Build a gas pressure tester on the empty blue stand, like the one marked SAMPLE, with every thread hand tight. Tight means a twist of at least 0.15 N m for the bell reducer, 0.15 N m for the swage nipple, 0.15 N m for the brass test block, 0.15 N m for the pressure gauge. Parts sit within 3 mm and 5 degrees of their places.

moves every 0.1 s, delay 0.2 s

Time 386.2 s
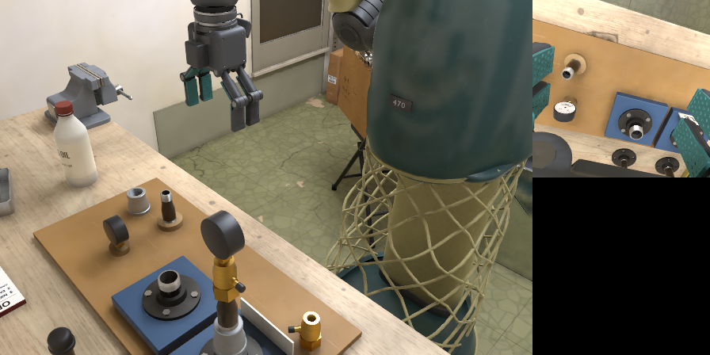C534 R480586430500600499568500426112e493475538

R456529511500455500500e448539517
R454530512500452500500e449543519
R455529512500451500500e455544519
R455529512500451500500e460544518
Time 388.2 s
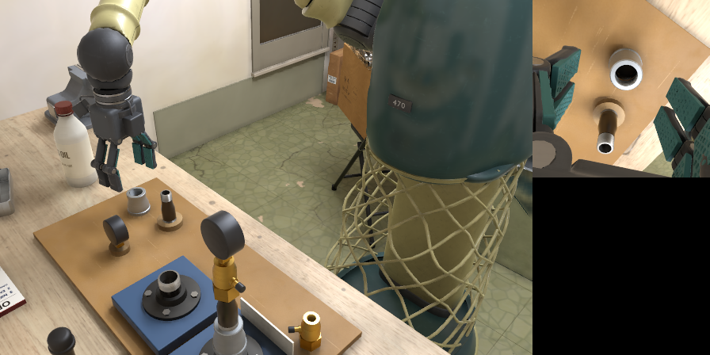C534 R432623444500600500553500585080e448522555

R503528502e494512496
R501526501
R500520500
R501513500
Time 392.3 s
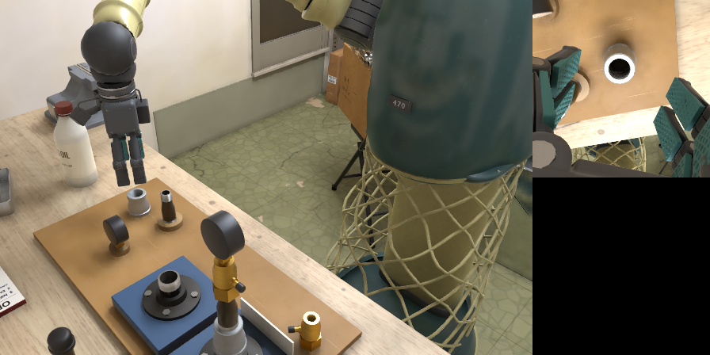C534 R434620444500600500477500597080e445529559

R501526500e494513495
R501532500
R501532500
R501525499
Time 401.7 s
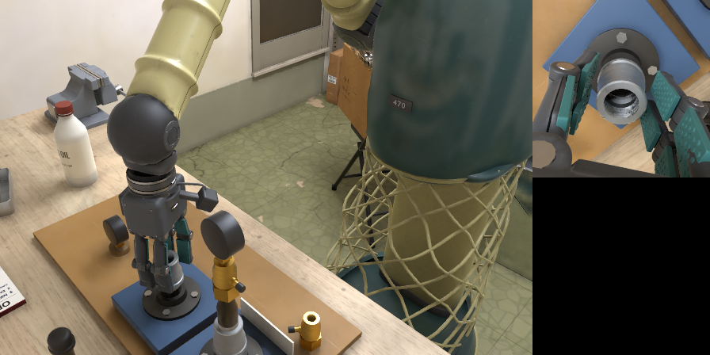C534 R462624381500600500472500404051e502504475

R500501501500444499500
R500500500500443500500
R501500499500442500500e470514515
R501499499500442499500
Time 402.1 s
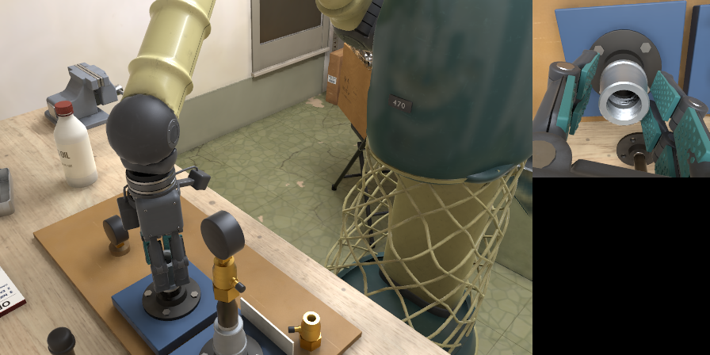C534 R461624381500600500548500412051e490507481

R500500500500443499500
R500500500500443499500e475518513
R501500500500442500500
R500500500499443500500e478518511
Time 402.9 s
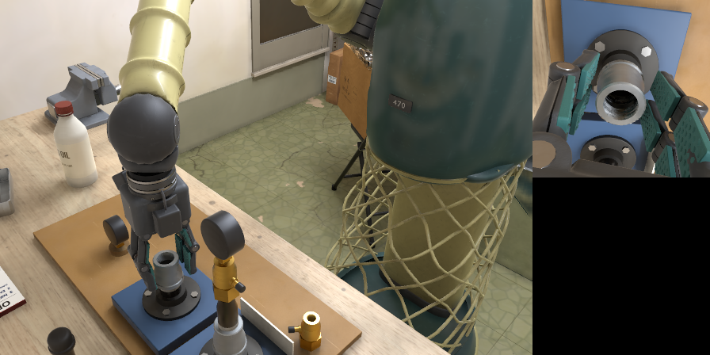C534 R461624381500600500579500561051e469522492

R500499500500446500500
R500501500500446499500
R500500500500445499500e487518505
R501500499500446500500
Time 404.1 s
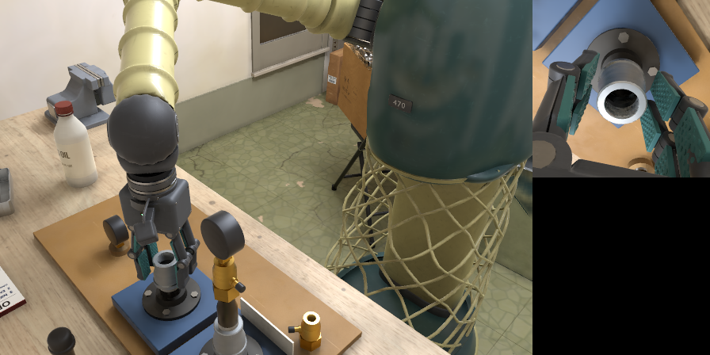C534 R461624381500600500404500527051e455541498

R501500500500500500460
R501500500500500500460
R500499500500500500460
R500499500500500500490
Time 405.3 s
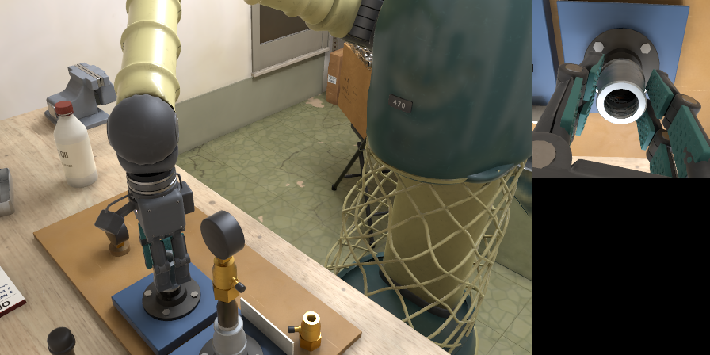C534 R461624381500600500463500593042e458535497

R500500500501554501500e514483494
R500500500501555501500
R500500500500555500500e515483493
R500500500500555501500
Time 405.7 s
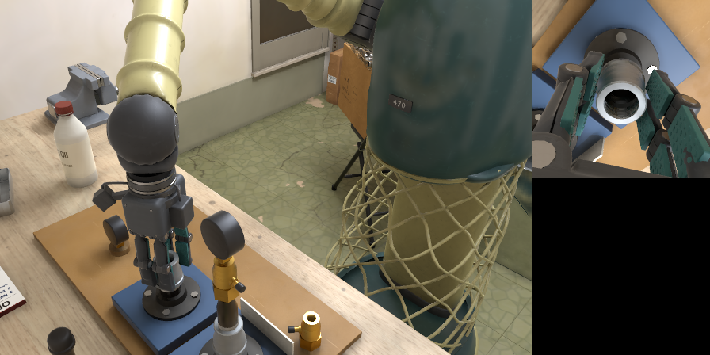C534 R461624381500600500543500590042e464528495

R500500500501555501500e519482491
R501500500501556500500
R500500500500556500500
R500500500501557501500e524482488
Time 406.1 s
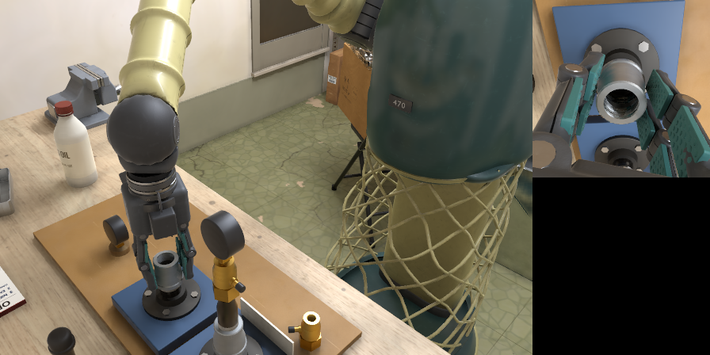C534 R461624381500600500596500529042e471520491

R500500500501558501500
R500501500501558501500
R500501501501557501500e529485485
R500501501501558501500
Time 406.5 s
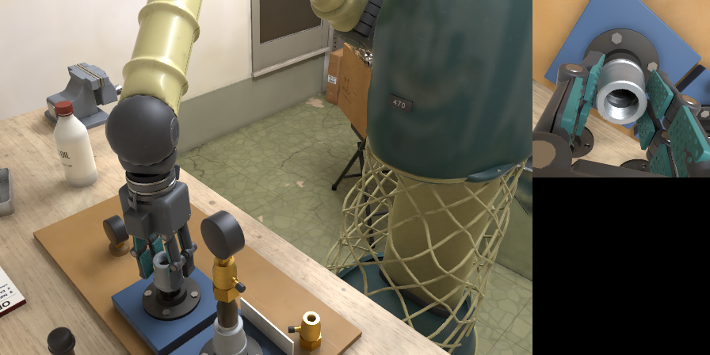C534 R461624381501600500584499446042e481512486

R500501501501558501500e531488484
R500501501501557501500
R500501501501557501500
R500501500502541501500
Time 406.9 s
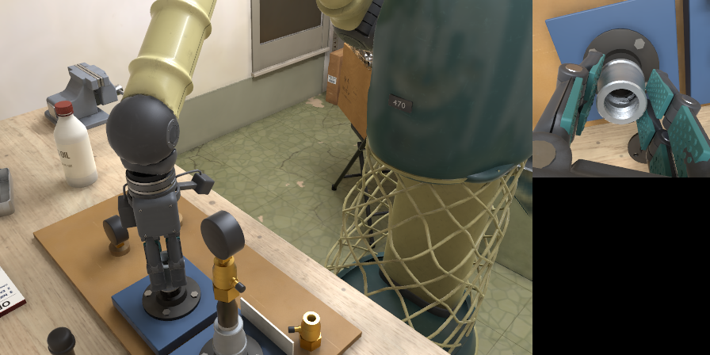C534 R461624381501600499514499401042e493506480

R500500500502517501500
hold
R500500501500500500500
hold
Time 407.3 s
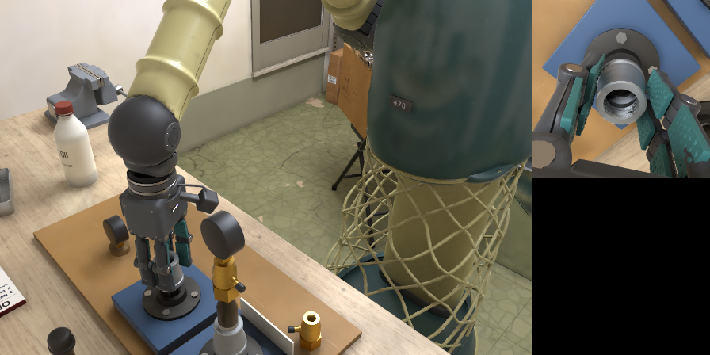C534 R461624381500600500467500406042e503504474

hold
R500500501500499500510
R500500501500499500509
hold
R501500500500500500500
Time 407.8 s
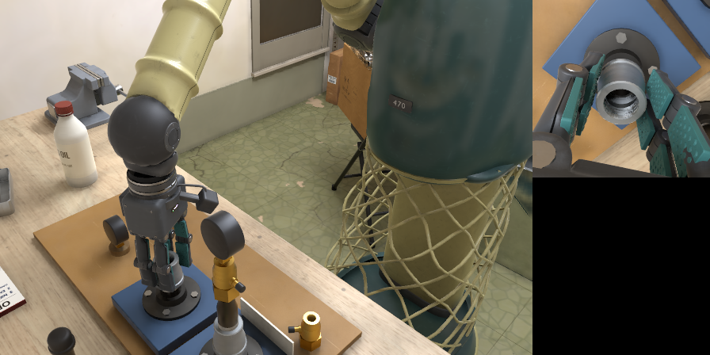C534 R461624381500600500467500406043e503504474

R501500499
R500500499500483500500e487503506
R500500500500459500500
R499500501500446499500
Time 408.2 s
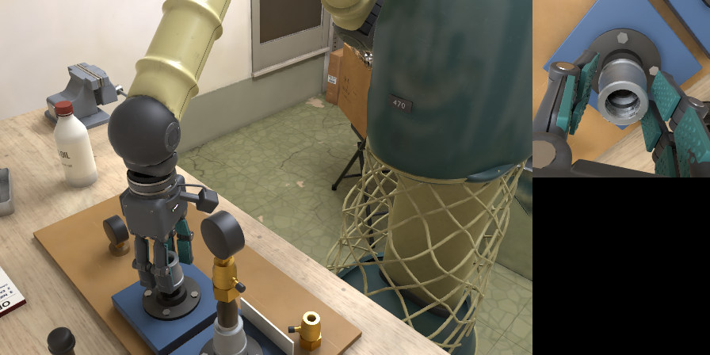C534 R461624381500600500467500406051e503504474

R500500500500443499500e468511517
R501499499500442500500
R501500500500442500500e470514516
R501500500500442500500
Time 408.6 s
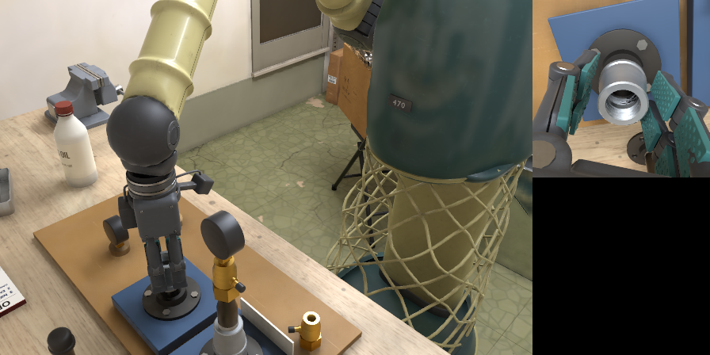C534 R461624381500600500537500407051e491507481

R499500500500443499500
R500500500500443499500e474518513
R501500500500443500500
R500500500500443500500e478518511
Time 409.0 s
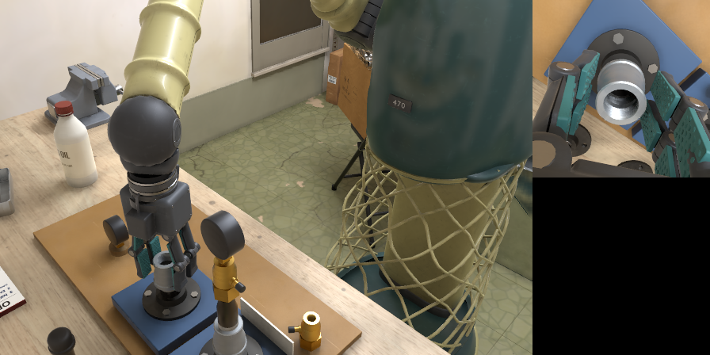C534 R461624381500600500591500459051e479513487

R501500500500444499500
R500500500500445499500e480519510
R500500500500445500500
R501500500500446500500e484518508
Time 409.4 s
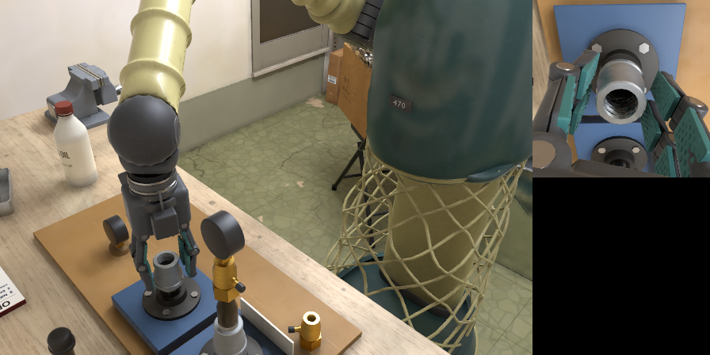C534 R461624381500600500586500551051e470521492

R501500499500446500500
R500500500500445499500
R500500500500445499500e487518506
R500500500500446500500
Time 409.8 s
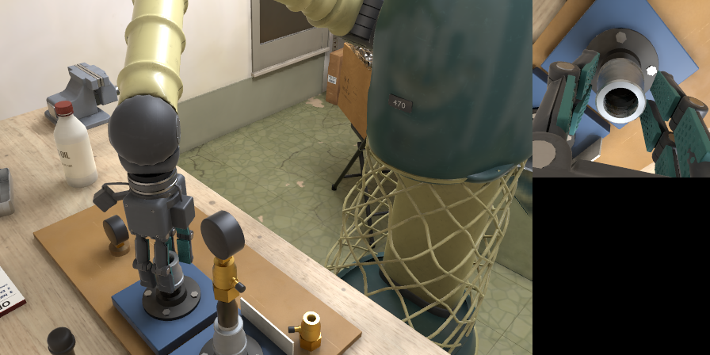C534 R461624381500600500531500595051e463529495

R500500500500446500500e489517505
R501500500500447500500
R501500500500448500500e491516504
R501500500500450500500
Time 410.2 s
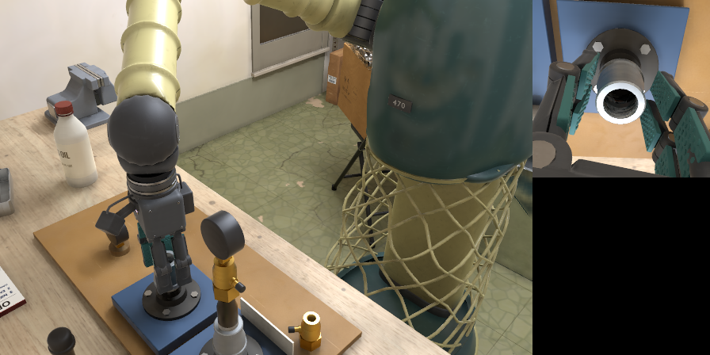C534 R461624381500600500452500588051e458536497

R500500500500467499500
hold
hold
hold
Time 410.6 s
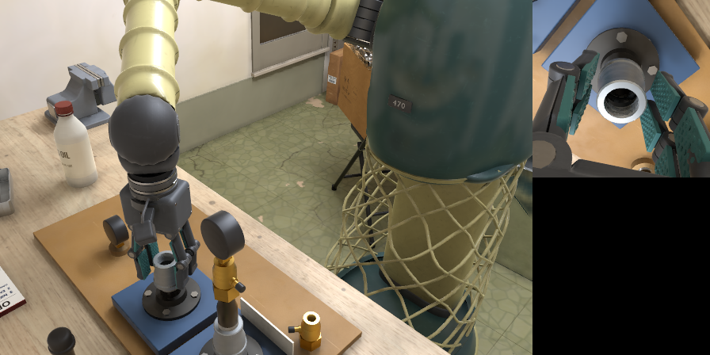C534 R461624381500600500404500529051e455542498

R500500500500500501460
R500500500500500500460
R500499500500500500460
R500499500500500500490
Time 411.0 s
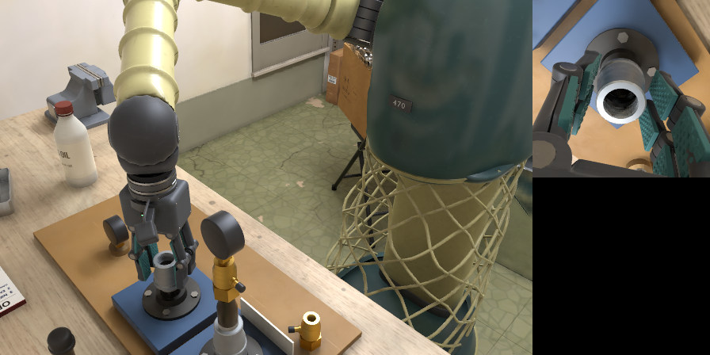C534 R461624381500600500404500527043e455542498

R500499500500510500490
R500500500500531500490e503493499
R500500500500546500500
R500500500500552501500e508486497
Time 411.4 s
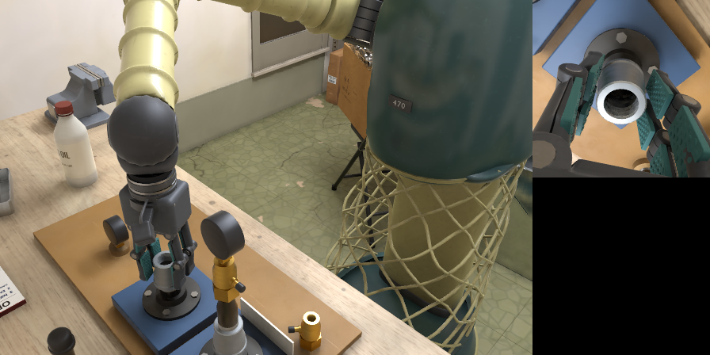C534 R461624381500600500408500539042e455541498

R500500500500553501500
R500500500500552501500e510485496
R500500500500552500500
R500500500500553500500
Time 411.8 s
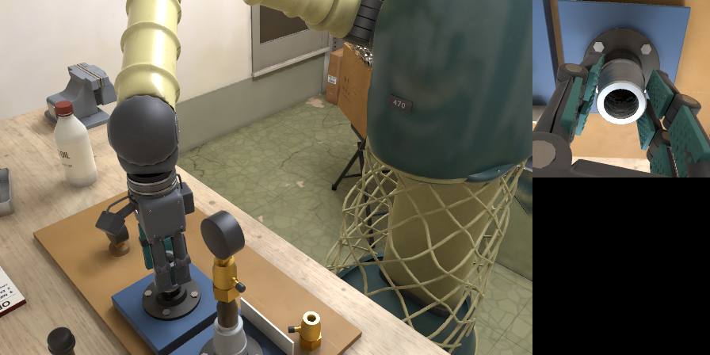C534 R461624381500600500461500592042e458536497

R500500500501554501500e513483494
R500500500501555501500
R500500500500556500500
R500500500500555500500e516483492
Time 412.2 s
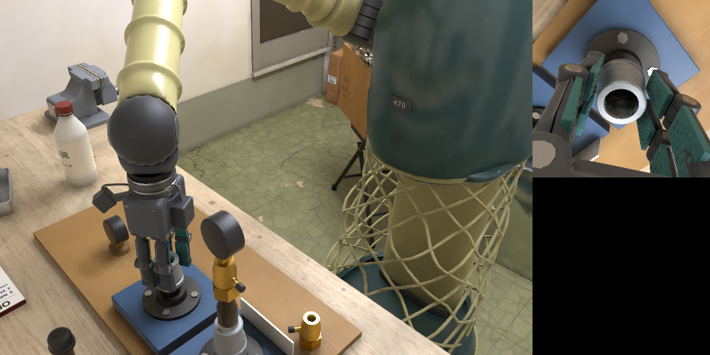C534 R461624381500600500539500592042e463529495

R500500500501555501500
R500500500501556500500e520482490
R501500500501557500500
R501500500501557501500e523483488
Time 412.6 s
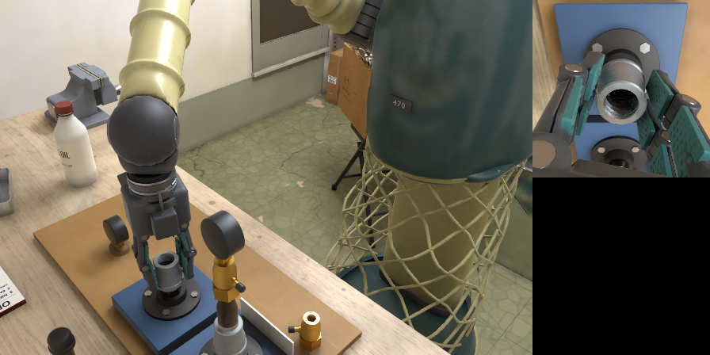C534 R461624381500600500594500533042e470521491

R500500500501558501500
R500501500500558501500
R500501500500558501500e528484486
R500501500501558501500
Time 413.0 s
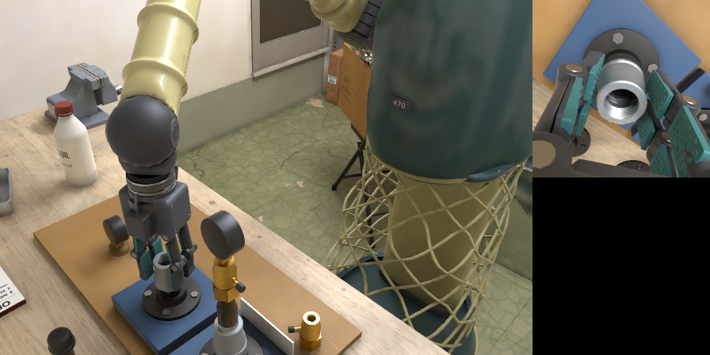C534 R461624381501600500586499449042e479514487

R500501500501558501500
R500501500501557501500e531489483
R500501500501557501500
R500501500501545501500
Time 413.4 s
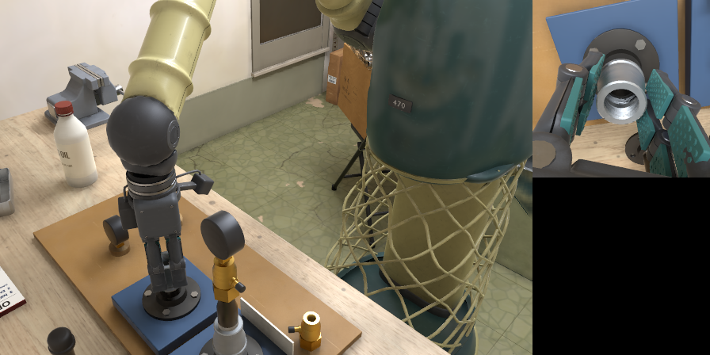C534 R461624381500600499517499401042e492507480

R500500500501522501500
hold
hold
R500500500500499500510
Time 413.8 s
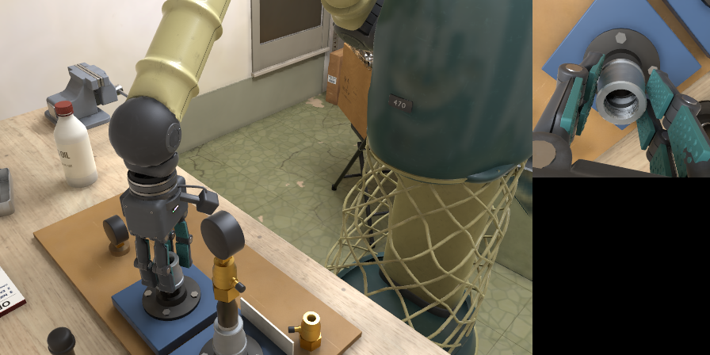C534 R461624381500600500466499406042e502504475

R500500500500499500509
hold
hold
R500500500501496500500
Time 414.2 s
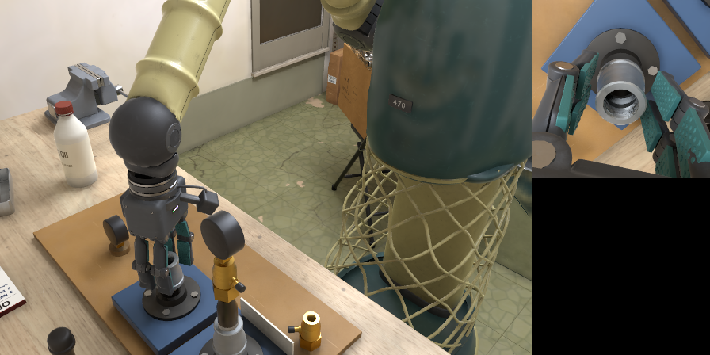C534 R461625381500600499466499406051e502504475

R500500500501476500500e484505508
R500500500500454499500
R500500501500444499500
R500500500500443499500
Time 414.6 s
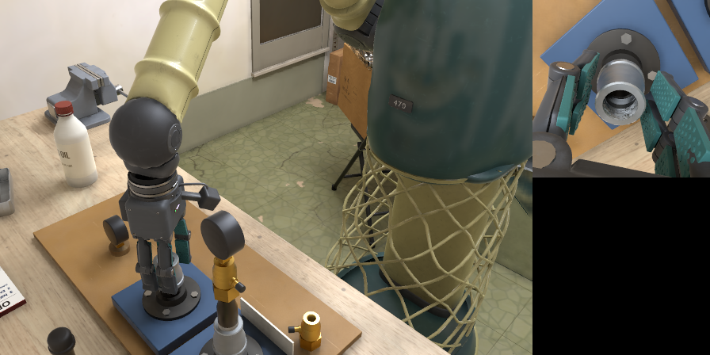C534 R462625380499600500490500400051e500505476

R501500499500443500500e469513516
R501500500500442500500
R500500500500442499500
R500500500500442499500
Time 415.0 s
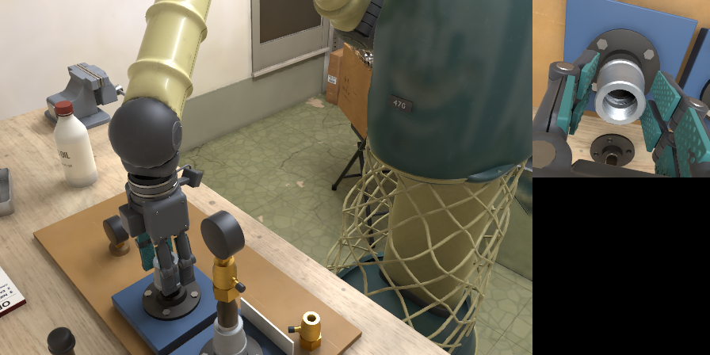C534 R462625381499600500569501428051e486510483

R501500499500443499500e474518514
R501500500500443500500
R499500500500444500500e478519511
R500499500500444499500
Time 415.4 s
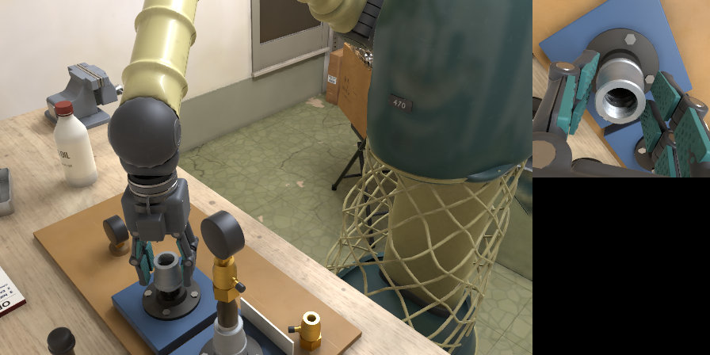C534 R462625381500600500600500506051e475517489

R501500500500445499500
R500500500500445500500e483519508
R501500500500445500500
R500500500500445500500
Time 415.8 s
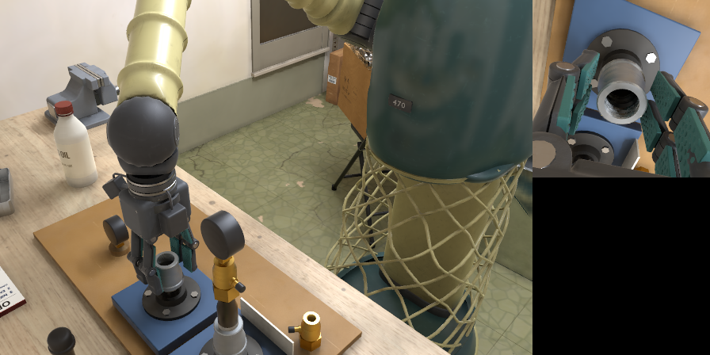C534 R461625381500600500562500578051e467524493

R500500500500446500500e487517506
R501500501500447499500
R500500500500448499500
R500500500500448500500e490516504
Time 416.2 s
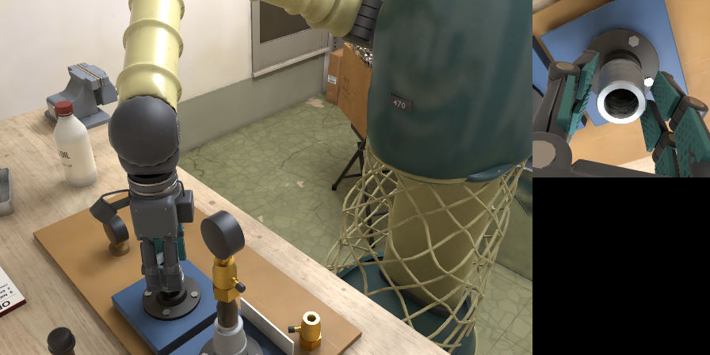C534 R461625381500600500485500599051e461532496

R501500500500448500500
R501501500500447500500
R500500500500452500500e493514503
R500500500500472500500
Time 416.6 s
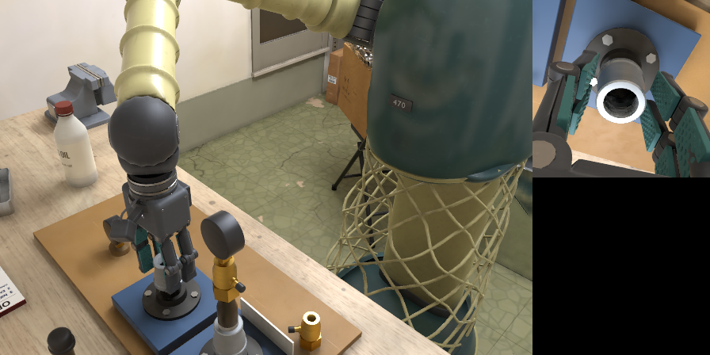C534 R461625381500600500419500559051e456539498

R500500500500491500500
hold
hold
hold
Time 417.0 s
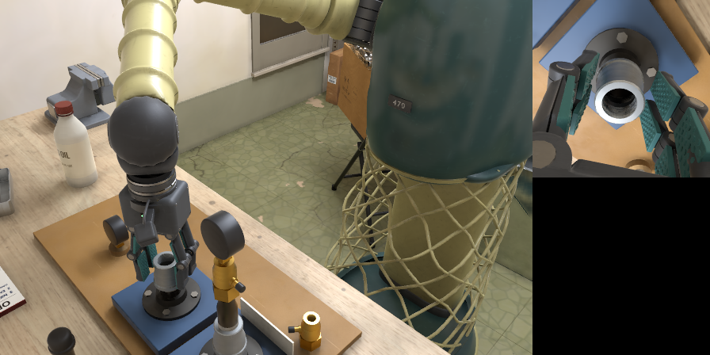C534 R461625381500600500404500527051e454543498

R500500500500500500460
R500500500500500500460
R501500500500500500460
R500500500500500500490
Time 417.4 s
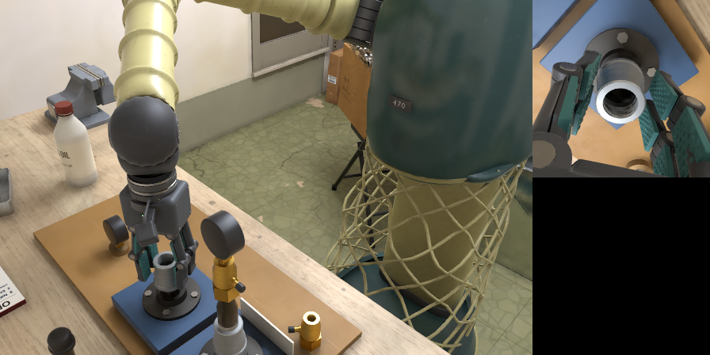C534 R461625381500600500404500527043e454542498

R500500500500500500490
R500500500500514500490
R500500500500535500500
R500500500500549500500e506488498
R500500500500553500500
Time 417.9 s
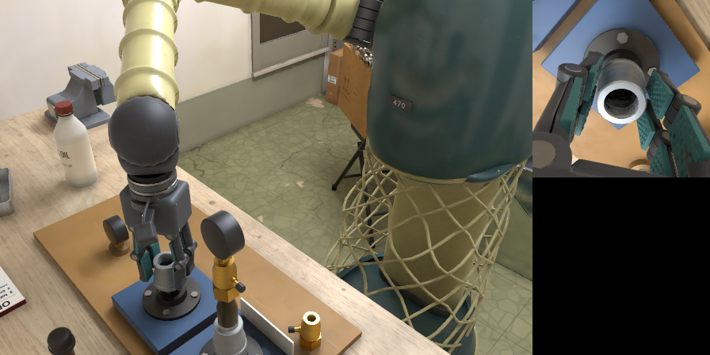C534 R461625381500600500406500535043e455542498

R500500500500552500500e508486497
R500500500500552500500
R500500500500553501500e511484495
R500500500501553501500
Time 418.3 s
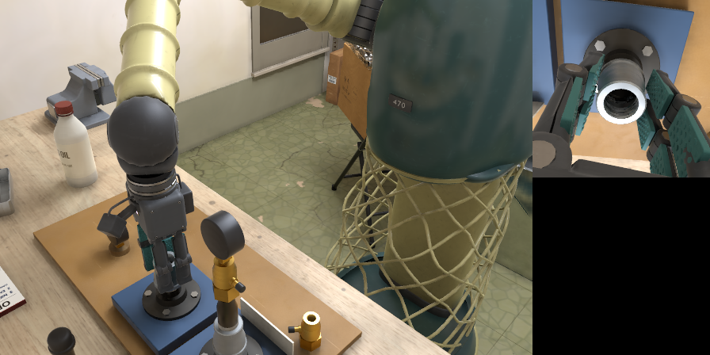C534 R461625381501600500456501590042e458536497

R500500500501553500500e513484494
R500500500501554500500
R500500500501555501500e515483493
R501500500501555501500
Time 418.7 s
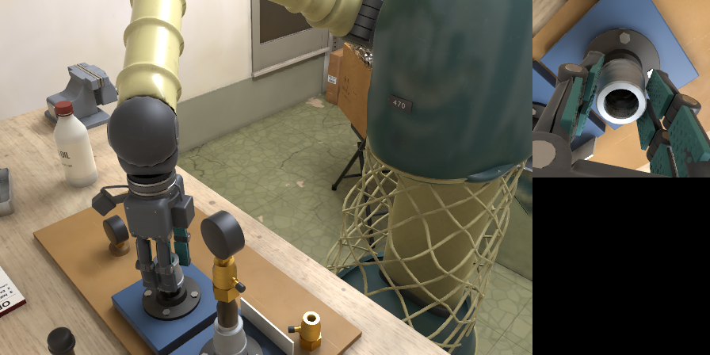C534 R461625381500600499533500594042e463529495

R501500500500556500500
R501501500500556500500e519482491
R501501500501556501500
R501501500501555501500e522483488
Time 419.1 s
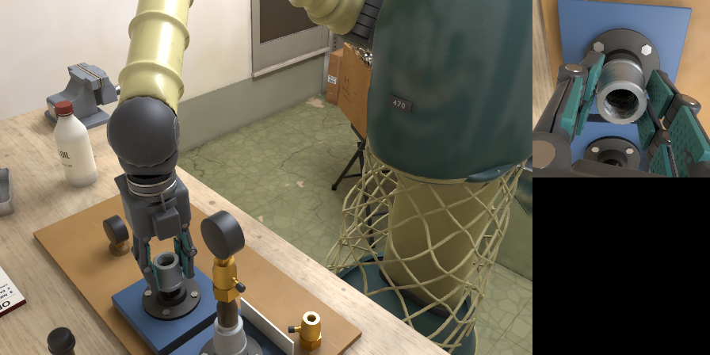C534 R461625381500600499592500539042e470521492

R501501500501555501500
R500501500500555500500
R500501500501555501500e526485487
R501501500501556501500
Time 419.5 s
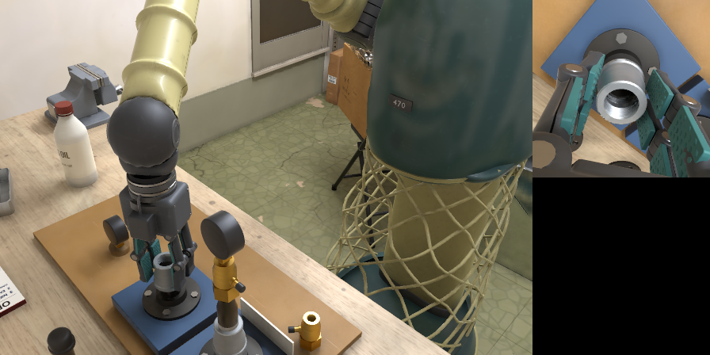C534 R461625381500600500591499458042e479514487

R501501500501554501500
R501501500501549501500
R501501500501543501500e523493488
R500501500501535500500
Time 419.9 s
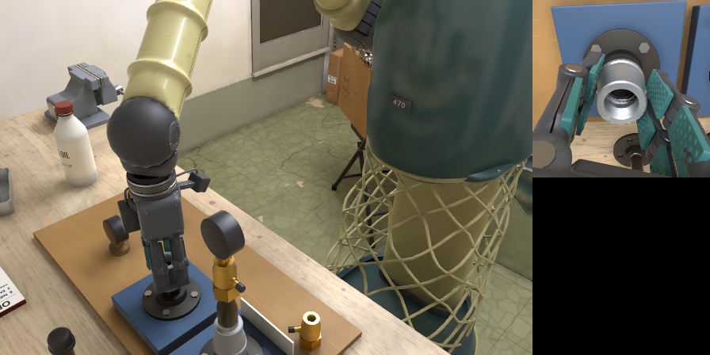C534 R461625381500600499530499405042e490508481

R500501500500527500500
R500500500500521500500
R500500500500515500500
hold
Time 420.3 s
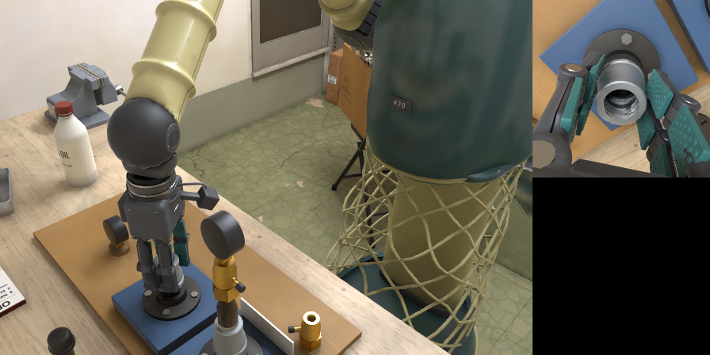C534 R461625381500600500482500402042e498505477

hold
R500500500500501500523
hold
hold
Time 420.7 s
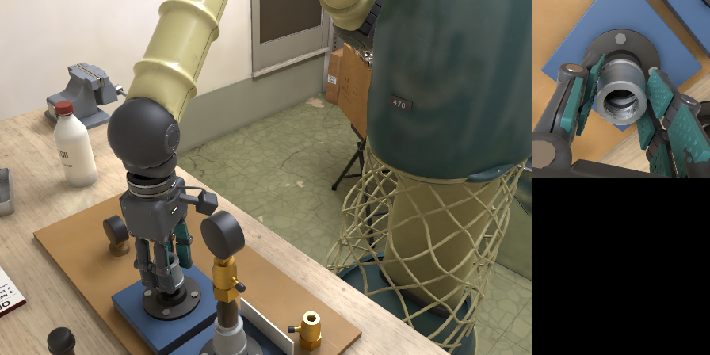C534 R461625381500600500465500406042e500505475

R501500500
hold
R501490500500494501500
R500476500500485500500
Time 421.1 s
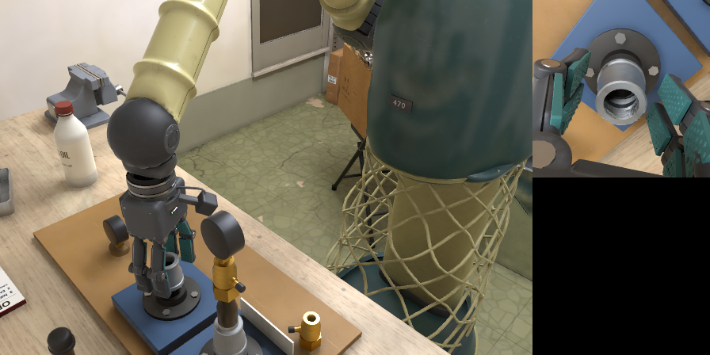C534 R461625381500600500465500407065e500505475

R499466507500470500500
R496463517500455500500e477485535
R493473531500447500500e467487545
R491489542500446499500e462492551
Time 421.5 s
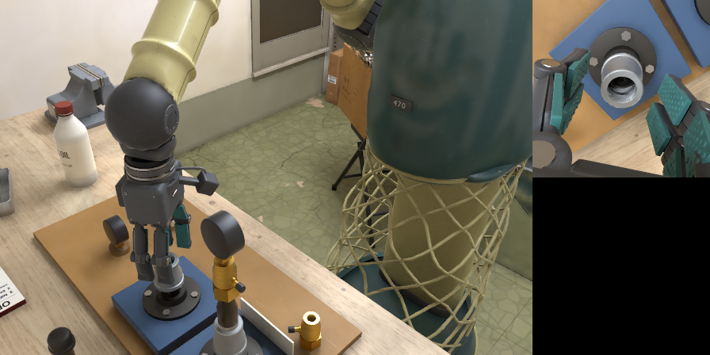C534 R462619381500600500480500402065e499501480

R491500548501446499500e461497552
R491505549501446500500e460502553
R491506549500445500500
R491506549500446499500
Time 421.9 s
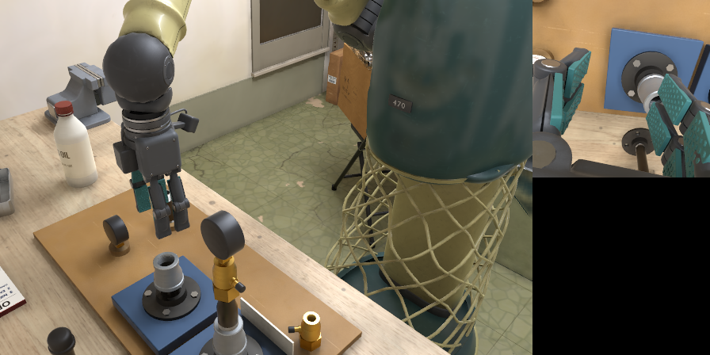C534 R458610398500600500563500422065e484497502

R490506548501448499500e465513553
R491507545501450500500e468517550
R493510537501457500500e474517541
R495512528501466500500e480516530
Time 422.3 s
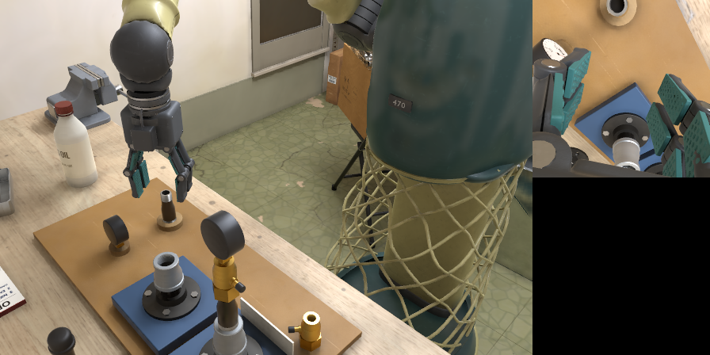C534 R454613419500600499600500492065e468500526

R498512517501478500500e487512517
R500511508e494507506
R500506502e498503500
R500502500e500501499
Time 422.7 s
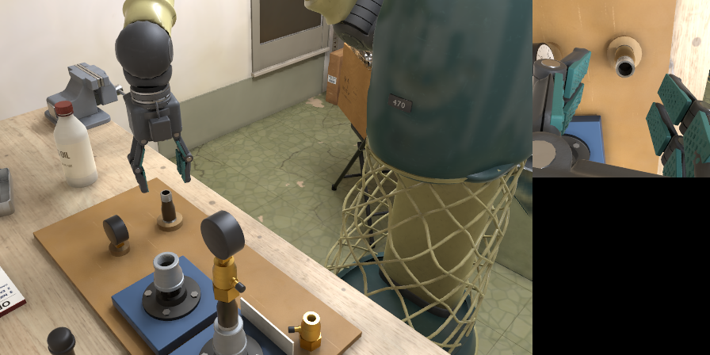C534 R452617432500600500590501543065e459507540

R500500500500500500500e500500499
Re500499500
hold
hold
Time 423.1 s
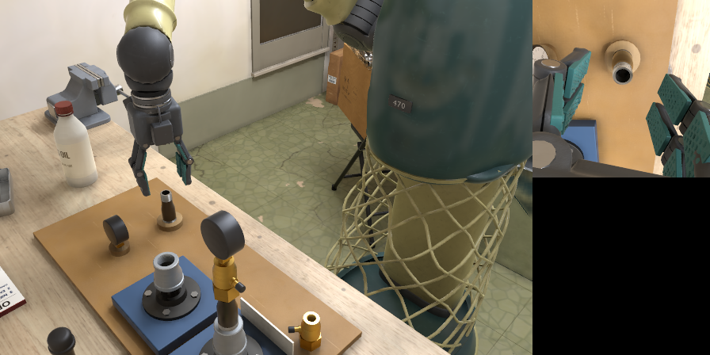C534 R452619433500600500590500544065e458508540

R501510501
R501520501
R500529501
R500532500
